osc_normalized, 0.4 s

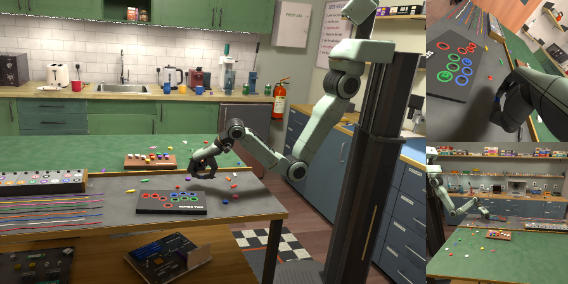R 634 123 44, -1 -1 -100, 98 -21 0, 4, tips 22 39 129, 24 69 131, 8 54 75, -13 52 67. Base. Camera 613 1391 630, -1 -95 -31, -100 -1 7

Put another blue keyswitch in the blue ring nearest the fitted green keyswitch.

[0.145, 0.480, -0.004, 0.002, 0.002, 0.272, 1.00, 0.000, 0.000, 0.000, 0.000, 0.000, 0.000, 0.000, 0.000, 0.000, 0.000, 0.000, 0.000, 0.000, 0.000, 0.000]
